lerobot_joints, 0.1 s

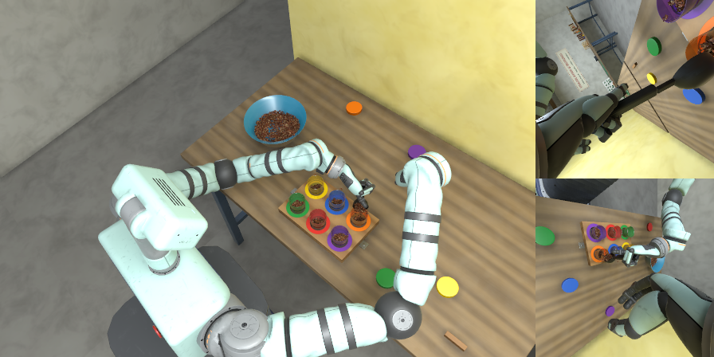R joints 82 54 -40 77 120 -105 -50, 617 -217 328, 61 -20 -77, -23 88 -41, 26, tips 13 20 104, 17 59 105, 4 59 105. L joints 59 13 -31 80 81 -54 -89, 601 -105 217, 82 -44 -36, 49 87 6, 0, tips 55 -80 66, 19 -34 51, 4 -35 46. Torso joints 266. Base. Camera 58 -500 1292, 26 49 -83, 76 -63 -13
{"right_j1.pos": 81.7, "right_j2.pos": 53.7, "right_j3.pos": -39.7, "right_j4.pos": 77.3, "right_j5.pos": 119.6, "right_j6.pos": -104.8, "right_j7.pos": -49.8, "right_grip.pos": 33, "right_thumb_x.pos": 12.6, "right_thumb_y.pos": 20.0, "right_thumb_z.pos": 104.2, "right_index_x.pos": 17.3, "right_index_y.pos": 58.9, "right_index_z.pos": 105.2, "right_middle_x.pos": 3.9, "right_middle_y.pos": 59.1, "right_middle_z.pos": 104.8, "left_j1.pos": 58.5, "left_j2.pos": 13.5, "left_j3.pos": -31.1, "left_j4.pos": 80.2, "left_j5.pos": 81.0, "left_j6.pos": -54.1, "left_j7.pos": -89.2, "left_grip.pos": 0, "left_thumb_x.pos": 55.3, "left_thumb_y.pos": -80.5, "left_thumb_z.pos": 66.4, "left_index_x.pos": 18.9, "left_index_y.pos": -33.9, "left_index_z.pos": 50.7, "left_middle_x.pos": 4.3, "left_middle_y.pos": -35.3, "left_middle_z.pos": 46.0, "t1.pos": 265.7, "forward.pos": 0.0, "left.pos": 0.0, "turn_left.pos": 0.0}

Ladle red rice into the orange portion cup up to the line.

{"right_j1.pos": 81.7, "right_j2.pos": 53.6, "right_j3.pos": -39.7, "right_j4.pos": 77.3, "right_j5.pos": 119.5, "right_j6.pos": -104.8, "right_j7.pos": -49.8, "right_grip.pos": 32, "right_thumb_x.pos": 12.2, "right_thumb_y.pos": 20.1, "right_thumb_z.pos": 104.6, "right_index_x.pos": 17.3, "right_index_y.pos": 58.9, "right_index_z.pos": 105.3, "right_middle_x.pos": 3.9, "right_middle_y.pos": 58.9, "right_middle_z.pos": 104.8, "left_j1.pos": 58.8, "left_j2.pos": 12.9, "left_j3.pos": -35.5, "left_j4.pos": 85.1, "left_j5.pos": 70.1, "left_j6.pos": -55.7, "left_j7.pos": -84.9, "left_grip.pos": 0, "left_thumb_x.pos": 54.3, "left_thumb_y.pos": -80.3, "left_thumb_z.pos": 67.4, "left_index_x.pos": 19.5, "left_index_y.pos": -35.7, "left_index_z.pos": 47.7, "left_middle_x.pos": 4.4, "left_middle_y.pos": -39.2, "left_middle_z.pos": 44.1, "t1.pos": 265.7, "forward.pos": 0.0, "left.pos": 0.1, "turn_left.pos": 0.0}
